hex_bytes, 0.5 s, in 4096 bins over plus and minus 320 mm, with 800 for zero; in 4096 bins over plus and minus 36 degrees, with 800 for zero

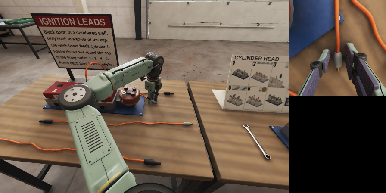R 44 480 532, 0 100 0, 63 0 77, 31. Base. Camera 500, 0 65 76, 100 0 0

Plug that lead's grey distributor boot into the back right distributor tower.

800800800800800800FFA800800800
